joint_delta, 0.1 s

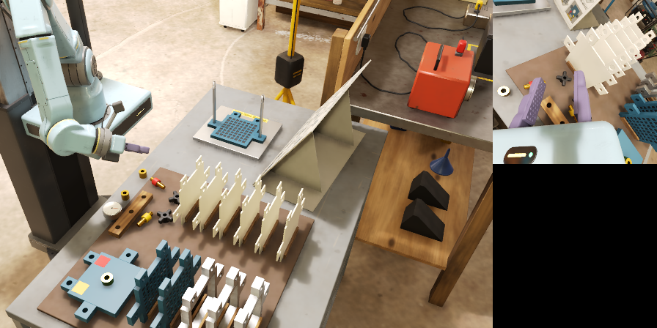R joints 62 31 12 122 53 76 -30, 451 -225 187, 71 58 -41, 69 -43 58, 42. Torso joints 541. Base. Camera 1028 -969 962, -28 69 -66, 91 40 4

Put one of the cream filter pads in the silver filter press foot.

R488508502541620497512500
